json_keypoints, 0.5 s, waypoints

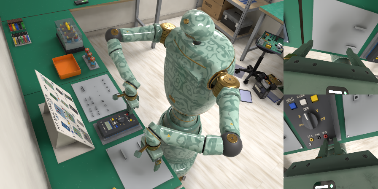R 413 -53 862, 0 0 -100, -6 -100 0, 19. L 497 278 927, 0 0 -100, -4 -100 0, 110. Base. Camera 880 688 1953, -40 -55 -73, -85 51 8
{"right": {"points": [413.4, -52.6, 981.7, 414.3, -33.8, 861.6, 412.0, -72.5, 861.8]}, "left": {"points": [497.5, 278.5, 1046.8, 494.4, 213.4, 926.9, 499.8, 343.3, 926.7]}, "base": [0.0, 0.0, 0.000]}

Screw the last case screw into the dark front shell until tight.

{"right": {"points": [415.8, -58.1, 982.0, 399.9, -47.7, 861.9, 431.9, -69.5, 862.0]}, "left": {"points": [497.2, 278.7, 1046.9, 494.2, 213.5, 927.0, 499.6, 343.4, 926.7]}}
